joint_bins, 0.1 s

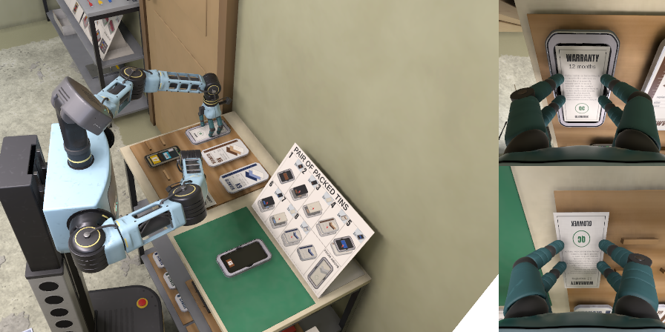R joints 91 -19 -115 71 -80 66 158, 361 158 30, 0 0 -100, -34 94 0, 48, tips 19 -32 131, 19 31 131, -19 31 131, -19 -32 131. L joints 63 68 -75 63 -94 76 -76, 480 541 29, 1 0 -100, 34 -94 0, 50, tips 19 34 131, 19 -33 131, -19 -34 131, -19 34 131. Torso joints 711. Base. Camera 247 -1001 1474, 18 66 -73, 98 -19 7

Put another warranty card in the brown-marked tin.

134 135 132 137 130 130 129 75 128 128 128 128 128 128 128 128 128 128 128 128 129 129 128 130 128 130 129 128 128 128 128 128 126 128 128 128 128 128 128 128 128 128 128 128
